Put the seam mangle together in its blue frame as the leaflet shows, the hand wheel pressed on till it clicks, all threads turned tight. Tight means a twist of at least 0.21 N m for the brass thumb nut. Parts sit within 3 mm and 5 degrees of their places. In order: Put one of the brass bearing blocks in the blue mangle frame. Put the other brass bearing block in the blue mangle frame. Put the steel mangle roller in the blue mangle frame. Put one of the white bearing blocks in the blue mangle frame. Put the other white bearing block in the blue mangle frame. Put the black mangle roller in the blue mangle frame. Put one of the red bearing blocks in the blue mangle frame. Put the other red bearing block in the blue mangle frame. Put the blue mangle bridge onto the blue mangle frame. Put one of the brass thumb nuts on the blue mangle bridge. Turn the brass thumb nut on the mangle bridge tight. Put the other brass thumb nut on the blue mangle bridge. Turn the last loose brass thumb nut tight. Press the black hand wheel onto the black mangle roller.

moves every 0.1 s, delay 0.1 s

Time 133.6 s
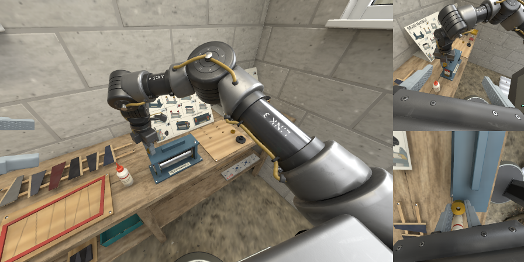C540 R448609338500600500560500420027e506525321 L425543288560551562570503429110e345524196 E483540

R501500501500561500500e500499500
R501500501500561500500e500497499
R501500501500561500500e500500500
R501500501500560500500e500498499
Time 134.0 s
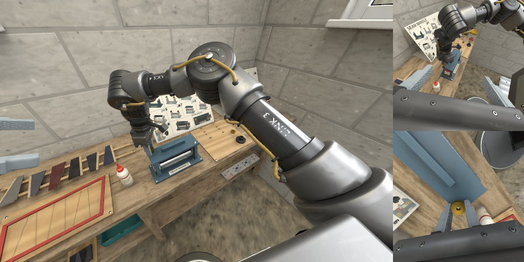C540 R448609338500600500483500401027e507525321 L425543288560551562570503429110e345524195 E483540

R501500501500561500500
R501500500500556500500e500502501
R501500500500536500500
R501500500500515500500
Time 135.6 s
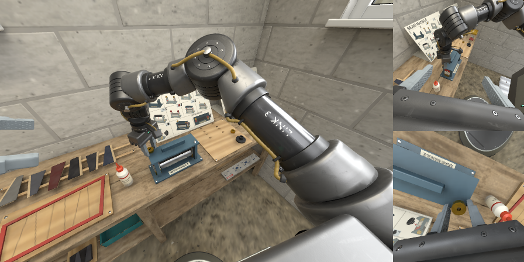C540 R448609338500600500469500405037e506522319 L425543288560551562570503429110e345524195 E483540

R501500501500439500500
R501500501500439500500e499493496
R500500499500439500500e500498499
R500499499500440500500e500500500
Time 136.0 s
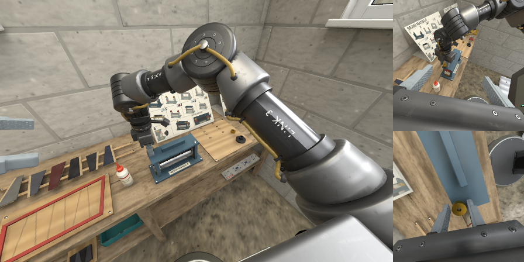C540 R448609339500600500557500418037e506518317 L425543288560551562570503429110e345524195 E483540

R500500500500440500500e501500500
R500500501500440500500e501500500
R500500500500439500500e500500500
R500499500500439500500e501498499
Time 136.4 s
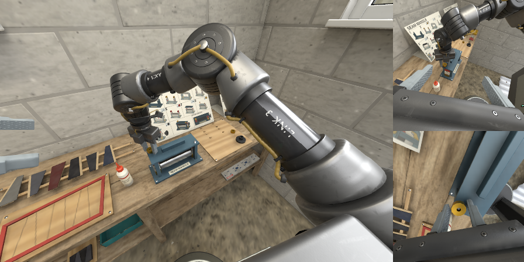C540 R448609339500600500596500473037e505518317 L425543288560551562570503429110e345524195 E483540

R500499500500439500500e501499500
R500500500500440500500e501500500
R500500500500440500500e501501501
R500500500500439500500e501500500
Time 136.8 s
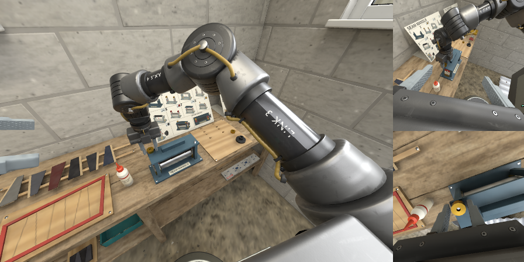C540 R448609339500600500586500551037e505518317 L425543288560551562570503429110e345524195 E483540

R500500500500439500500e501498499
R501500500500439500500e501499500
R500500500500439500500e501499500
R500500500500440500500e501501501
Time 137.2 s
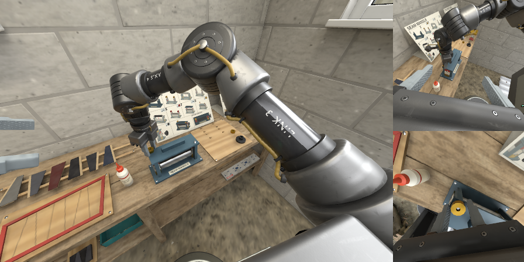C540 R448609339500600500512500599037e505518316 L425543288560551562570503429110e345524195 E483540

R500500500500440500500e501500500
R500500500500440500500e501500500
R500499500500440500500e501499500
R501499500500439500500e500499500
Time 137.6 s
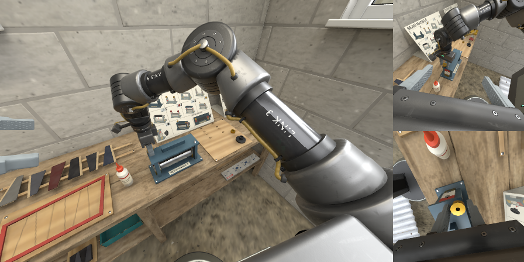C540 R448609339500600500437500578037e506518316 L425543288560551562570503429110e345524195 E483540

R501500500500444500500
R500500500500464500500
R500500500500485500500
hold
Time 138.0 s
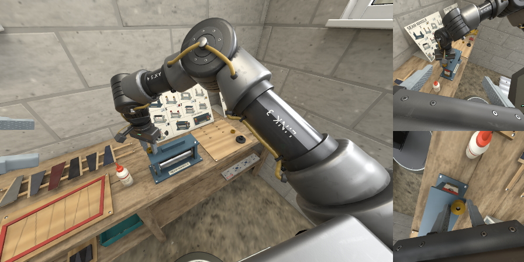C540 R448609339500600500407500537037e505517316 L425543288560551562570503429110e345524195 E483540

hold
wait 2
R500500500500500500463
hold
hold
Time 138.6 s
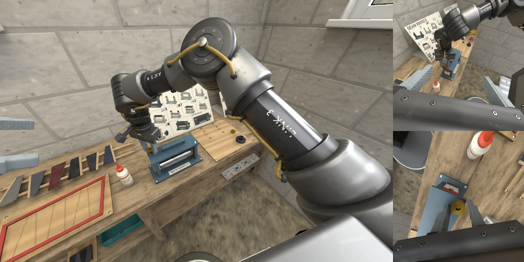C540 R448609339500600500407500536029e505516316 L425543288560551562570503429110e345524195 E483540

hold
R500500500500505500500
R500500500500524500500
R500500500500544500500
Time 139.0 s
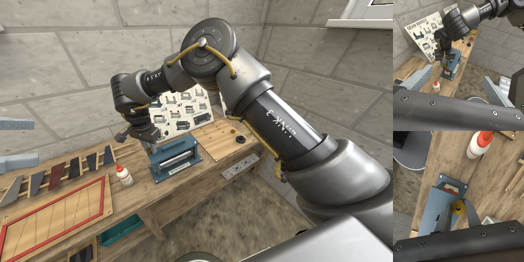C540 R448609339500600500411500546028e505517316 L425543288560551562570503429110e345524195 E483540

R500500500500556500500
R499500500500560500500
R499500500500560500500
R499500500500560501500
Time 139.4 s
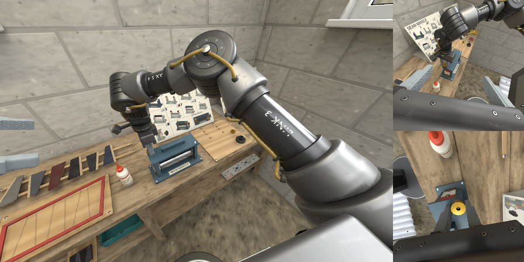C540 R448609338500600500467500595028e506522319 L425543288560551562570503429110e345524195 E483540

R499500500500559501500
R499500501500559501500e501507504
R499500501500560500500e501503501
R499500501500560500500e500499499
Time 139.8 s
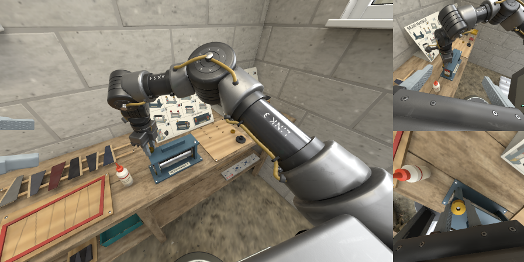C540 R448609338500600500543500590028e506525321 L425543288560551562570503429110e345524196 E483540

R499500501500560500500e500498499
R499500501500560500500
R499500502500559500500e501500500
R500500502500559500500e500498499
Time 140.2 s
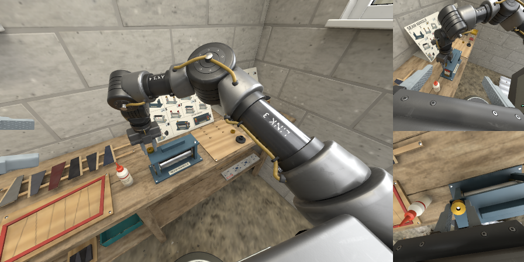C540 R448610338500600499595500532028e506526321 L425543288560551562570503429110e345524196 E483540

R500500502501559500500e500497499
R500500502501560500500e501499500
R500500502501560500500e500500500
R500500502500557500500e500501500
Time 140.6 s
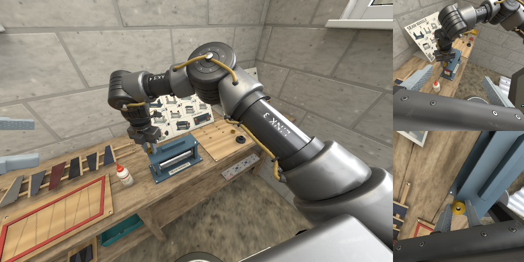C540 R448610338500600500590500456028e506525321 L425543288560551562570503429110e345524196 E483540

R501500502500545500500
R501500502500532500500e499498499
R501500502500523500500
R501500501500521500500
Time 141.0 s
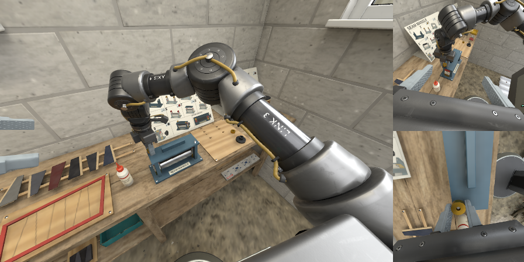C540 R448610338500600500561500421028e507526321 L425543288560551562570503429110e345524196 E483540

R501500501500521500500e500500500
R501500501500521500500
R501500501500521500500
R501500501500521500500e499500500
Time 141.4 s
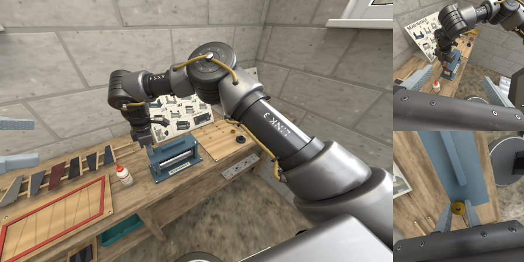C540 R448609338500600500537500407028e507525321 L425543288560551562570503429110e345524196 E483540

R501500501500521500500
R501500501500521500500e499496498
R501500501500521500500
R501500501500520500500
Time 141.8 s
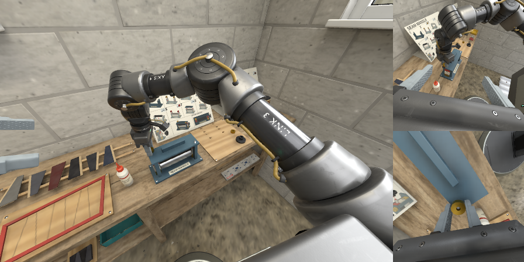C540 R448610338500600500510500401028e507526321 L425543288560551562570503429110e345524196 E483540

R501500501500516500500
R501500501500511500500
R501500500500497500500
hold
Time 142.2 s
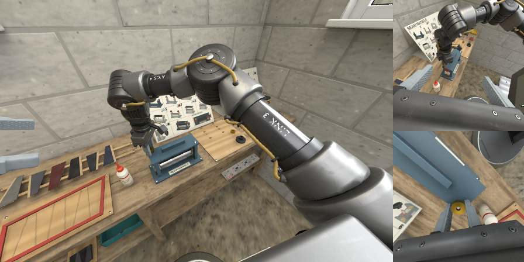C540 R448610338500600500494500400028e507526321 L425543288560551562570503429110e345524195 E483540

hold
hold
R500500500
R500500500500502500500
R500500500500509500500e499499499
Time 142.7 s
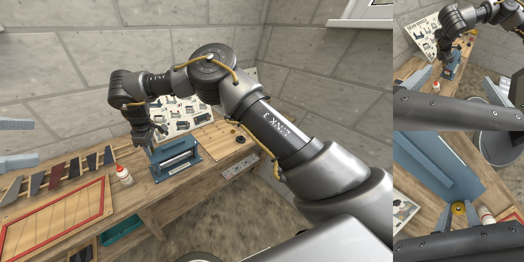C540 R448610338500600500498500400028e507526321 L425543288560551562570503429110e345524195 E483540

R500500500500515500500e500496498
R500500500500512500500
R500500500500506500500
hold
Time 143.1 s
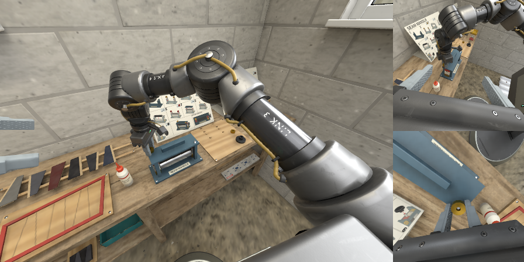C540 R448610338500600500486500401028e507525321 L425543288560551562570503429110e345524195 E483540

hold
R500500500500502500514
hold
hold
hold
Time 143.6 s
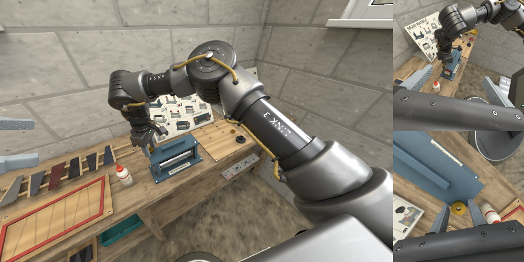C540 R448610338500600500484500401042e507525321 L425543288560551562570503429110e345524195 E483540

R500496500
R500484500
R504472502500499500500
R514466508500495500500
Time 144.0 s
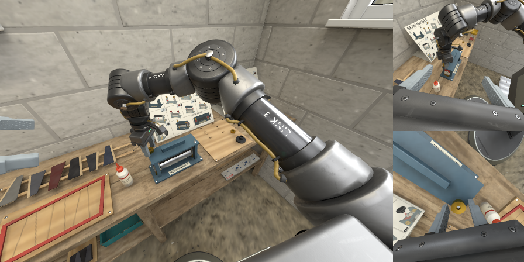C540 R448606338500600500484500401042e507522319 L425543288560551562570503429110e345524195 E483540

R527469516500491500500
R541482524500487500500
R550495530500484500500e543487517
R554503532500483500500e545490517
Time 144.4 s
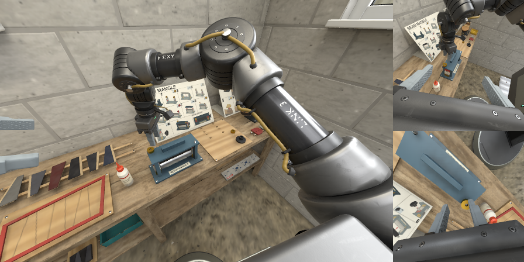C540 R459596345500600500497500400042e520515324 L425543288560551562570503429110e345524196 E483540

R554503532500482500500
R554504531500482500500
R554504531500482500500
R553506531500482499500
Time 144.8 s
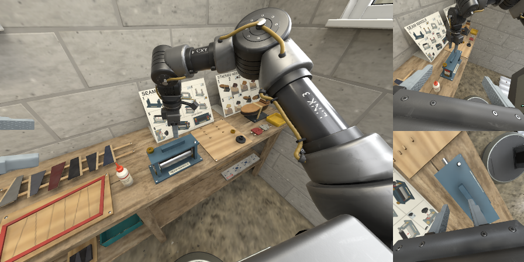C540 R477598356499600500518500402042e533513328 L425543288560551562570503429110e345524195 E483540

R553507532500482499500
R553509532500482500500
R553510531500483500500
R552512531500483500500e533515510
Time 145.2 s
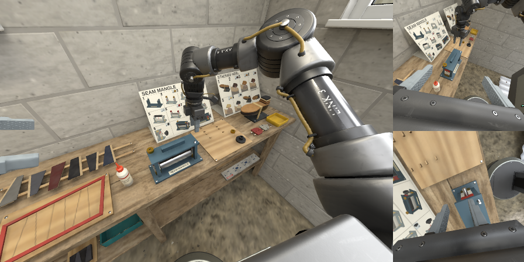C540 R500601369499600500544500410042e550514332 L425543288560551562570503429110e345524195 E483540

R552514531501483499500e530518510
R552516531501483500500e529520510
R552517531501482500500e526517507
R552518530500482500500e521521508
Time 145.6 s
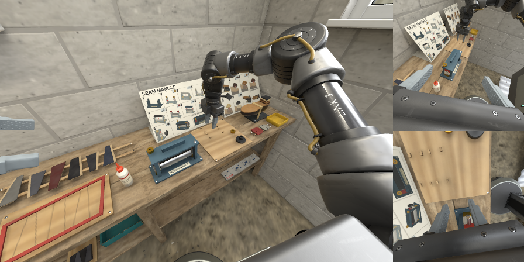C540 R518606380500600500561500420042e559519334 L425543288560551562570503429110e345524195 E483540

R551519530500483499500e517523507
R551519530500483499500e514526507
R551520530501483500500e510526508
R550521530501483500500e505527507
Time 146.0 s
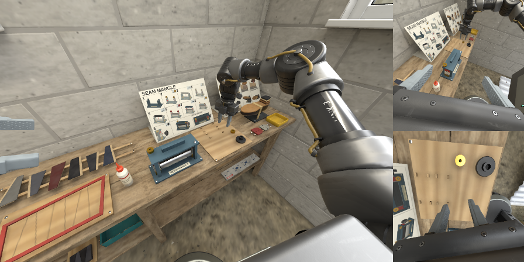C540 R538613391500600499577500436042e566528337 L425543288560551562570503429110e345524195 E483540

R544522526501485500500e500528507
R530523518501490499500e497527506
R515522510501494499500e497523505
R505514504e498514503
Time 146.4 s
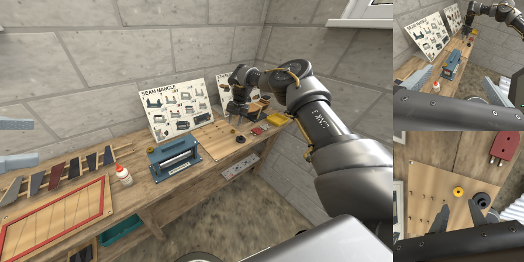C540 R554621401499600500588500452042e566538340 L425543288560551562570503429110e345524195 E483540

R500505501500499500500e499504501
hold
hold
R499506501500497500500
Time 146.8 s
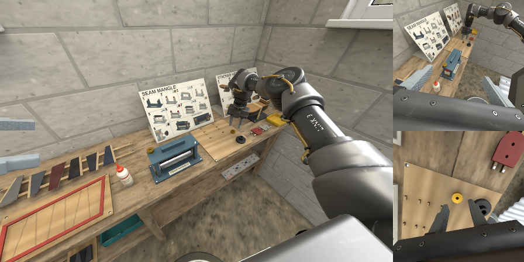C540 R556625402500600500589500455042e566542341 L425543288560551562570503429110e345524195 E483540

R498514502500493500500e496512502
R498524502500493500500e497521504
R499528501500496500500
R501525501
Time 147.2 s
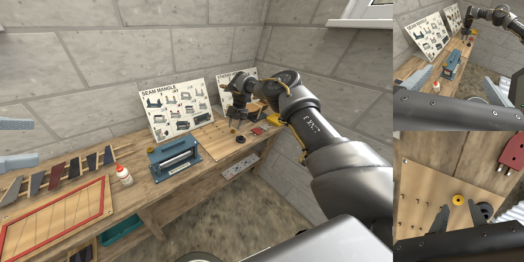C540 R555631402500600500592500461042e564548342 L425543288560551562570503429110e345524195 E483540

R500518500
R500509500501500500500
hold
hold
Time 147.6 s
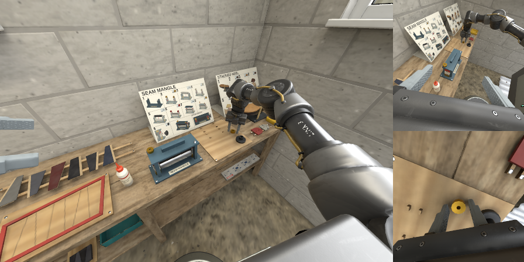C540 R555637402500600500592500461042e564551342 L425543288560551562570503429110e345524195 E483540

R500500500
hold
hold
R500500500500500500460
R500500500500500500460
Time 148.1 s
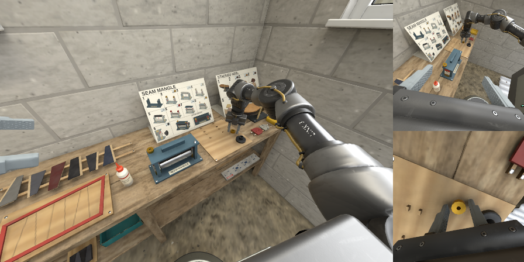C540 R555637402500600500592500461042e564551342 L425543288560551562570503429110e345524195 E483540

R500500500500500500460
hold
R500498500
R500491500
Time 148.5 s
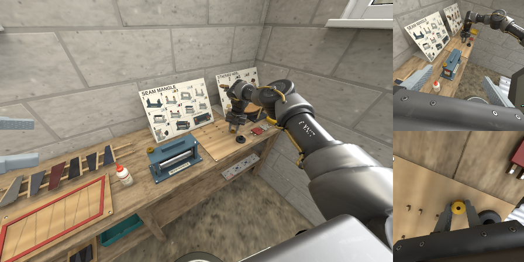C540 R555637403500600500592500461029e564551342 L425543288560551562570503429110e345524195 E483540

R500481499500498500500
R496468496500493500500
R490461491500485500500
R482466484500472500500
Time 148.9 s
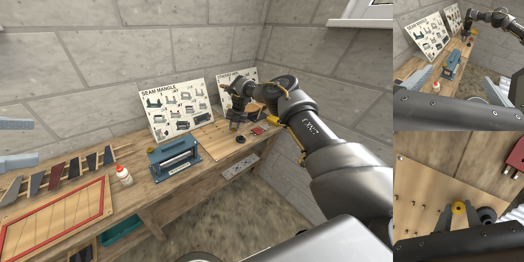C540 R555631402500600500594500465029e565546341 L425543288560551562570503429110e345524195 E483540

R475476478499462500500
R472483476499456500500
R471485476499455500500e505480494
R471486475500455500500e504483495
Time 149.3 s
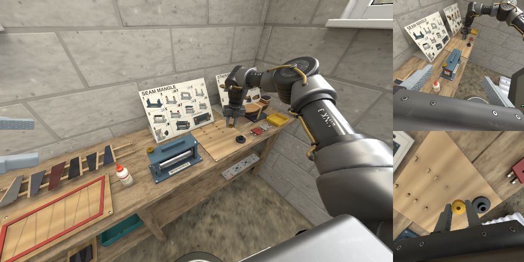C540 R545620394500600500599500516029e570532338 L425543288560551562570503429110e345524195 E483540

R471485475500455500500e501483495
R471485475500455500500e497479494
R471485476499455500500e493479494
R471486475499455500500e494486496
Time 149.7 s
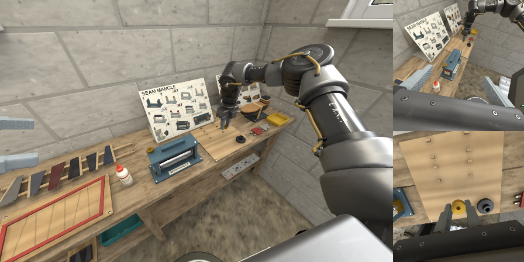C540 R534614384500600501572499570029e569525336 L425543288560551562570503429110e345524195 E483540

R471486476499456500500e494488496
R471486476500455500500
R471486475500455500500
R471485475499455500500
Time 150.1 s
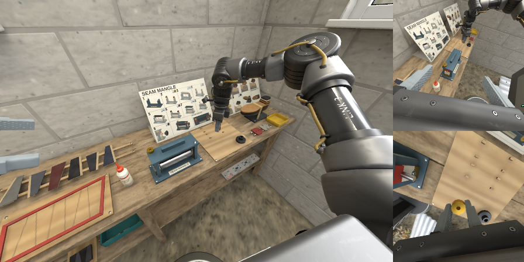C540 R522609375500600501520499598029e565519334 L425543288560551562570503429110e345524195 E483540

R471485475499455500500
R471485476499455500500
R472486475500455500500
R472486475500456500500
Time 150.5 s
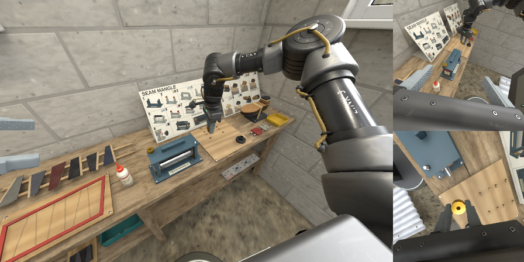C540 R511604366500600500461500592029e559512331 L425543288560551562570503429110e345524195 E483540

R472486475500456500500
R471486476499456500500
R472489477499457500500
R479500482499467500500
